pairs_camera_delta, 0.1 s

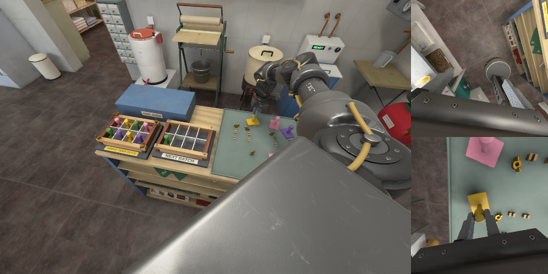R 303 -136 937, 0 60 80, 15 79 -59, 24. L -603 201 159, 0 61 80, 81 -47 36, 110. Base. Head -36 53. Camera 1606, 0 -60 -80

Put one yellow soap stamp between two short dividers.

R: position x=-11 y=-22 z=-29 rotation rx=+0.0 ry=-1.0 rz=-1.4 grip=-6 | L: position x=+0 y=+0 z=+0 | base forward=+0 left=+0 turn_left=+0.0
